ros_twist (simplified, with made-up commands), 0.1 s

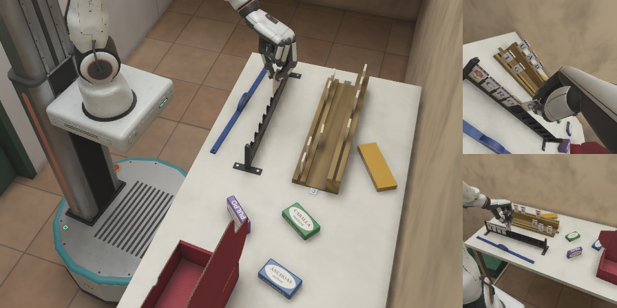R 513 252 153, 14 -32 -94, 98 15 9, 2, tips 22 56 176, 33 79 178, 9 79 178, -14 60 80, -31 60 72. Base. Camera 934 -836 1118, -31 58 -75, 89 45 -2

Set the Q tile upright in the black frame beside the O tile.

twist: {linear: {x: -0.001, y: 0.000, z: -0.020}, angular: {x: -0.03, y: 0.08, z: 0.08}}
gripper: {position: 0.000}
thumb: {thumb_x: 0.000, thumb_y: 0.000, thumb_z: 0.000}
index: {index_x: 0.000, index_y: 0.000, index_z: 0.000}
middle: {middle_x: 0.000, middle_y: 0.000, middle_z: 0.000}
ring: {ring_x: 0.000, ring_y: 0.000, ring_z: 0.000}
little: {little_x: 0.000, little_y: 0.000, little_z: 0.000}
cmd_vel: {linear: {x: 0.000, y: 0.000}, angular: {z: 0.00}}
